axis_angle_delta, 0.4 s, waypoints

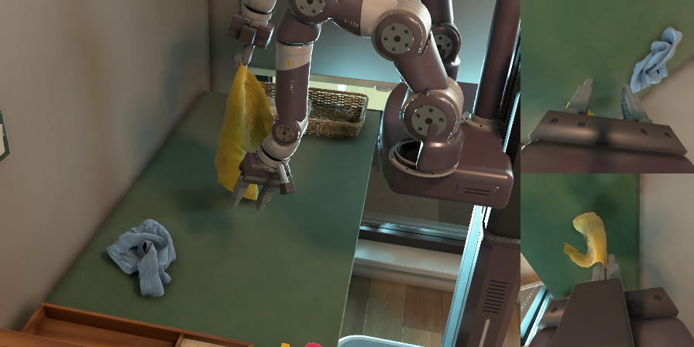R 508 -113 1129, 26 4 -96, 97 1 26, 6. L 417 159 931, 39 -3 -92, 82 48 33, 51. Base. Camera 126 1312 1744, 19 -83 -53, -97 -24 2

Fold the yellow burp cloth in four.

right position: 1.9 -2.5 -0.6; rotation: -0.07 -0.06 -1.00 2.2; gripper: 0.3
left position: -0.3 -5.7 -0.6; rotation: -0.70 -0.54 0.46 14.5
base: 0.0 0.0 0.0
